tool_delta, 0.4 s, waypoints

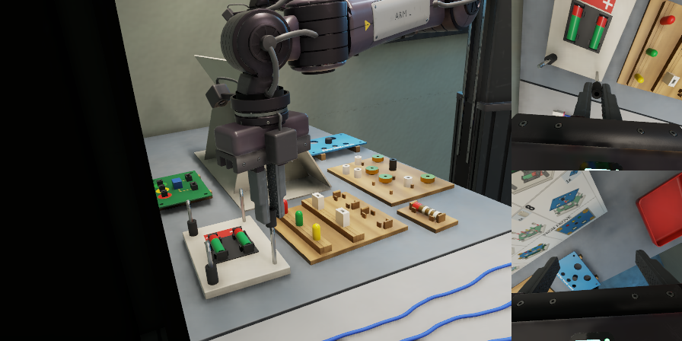R 16 110 1054, 0 100 0, 10 0 99, 110. L -2 226 443, 0 100 0, 82 0 58, 13. Base. Camera 322, -3 36 93, 100 9 0

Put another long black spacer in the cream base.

R500500500 L499500549499499501487 B500500500
